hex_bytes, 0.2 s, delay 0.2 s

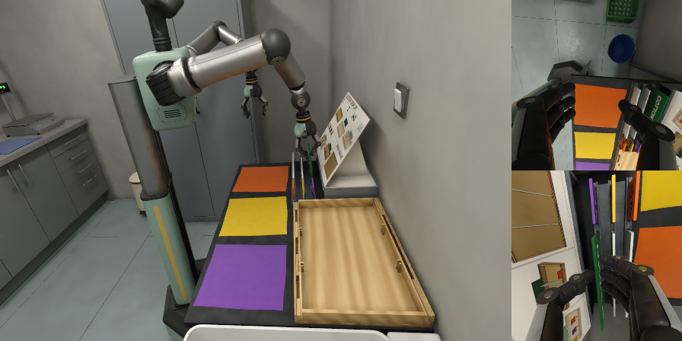R 173 522 1139, 11 99 -1, -99 11 12, 8, tips 0 -14 142, 23 12 145, 0 12 145, -23 12 145. L -46 410 1452, 0 100 0, 99 0 -11, 65, tips 0 42 145, 23 -40 147, 0 -40 147, -23 -40 147. Base. Camera 682, -5 45 89, 99 11 0

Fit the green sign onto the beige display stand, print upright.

6FB7FD83A800800800DF38008008008008008008008008008008008008008008008008008007D1800800800800800800800800800800800800800800800
